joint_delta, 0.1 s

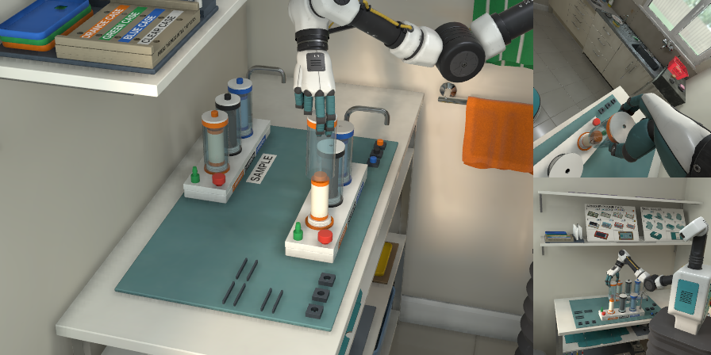R joints 55 14 68 48 -108 -60, 597 -250 1098, 0 0 -100, 34 94 0, 50, tips 15 13 124, 24 79 125, 6 78 125, -10 43 56, -22 42 51. Torso joints 456. Base. Camera 1284 1123 1889, -33 -79 -51, -92 39 -1

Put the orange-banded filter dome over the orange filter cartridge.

R479496483491531476485t502529494i498486498m500486496r500500500l501499500 B500500500
